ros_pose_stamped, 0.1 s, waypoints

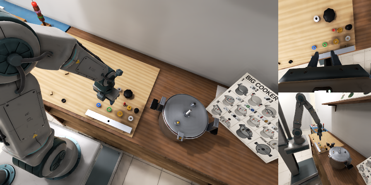R 364 -62 925, -1 -1 -100, -20 -98 1, 40. Base. Camera 100 -247 1626, 46 7 -88, 36 -93 11
pose: {position: {x: 0.3642, y: -0.0623, z: 0.9248}, orientation: {x: 0.995, y: -0.100, z: -0.002, w: 0.004}}
gripper: {position: 0.0401}
base: {forward: 0.0000, left: 0.0000, turn_left: 0.000}

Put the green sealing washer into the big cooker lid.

pose: {position: {x: 0.3639, y: -0.0594, z: 0.8673}, orientation: {x: 0.995, y: -0.100, z: -0.002, w: 0.001}}
base: {forward: -0.0003, left: 0.0000, turn_left: 0.000}
